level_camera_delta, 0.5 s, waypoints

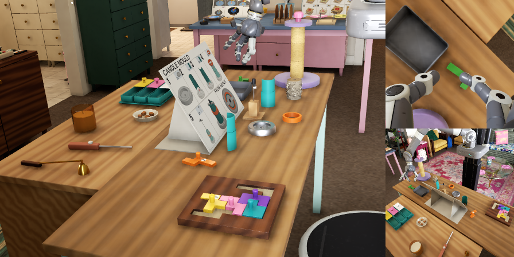R 187 484 1951, -31 95 -4, -32 -6 94, 35, tips 0 -30 176, 30 124 157, 0 28 178, -30 125 157. Base. Camera 613, -2 38 92, 100 6 0

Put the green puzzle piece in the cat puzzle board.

R499550558501505499501t500500500i500500501m500500500r500500500 B500500500
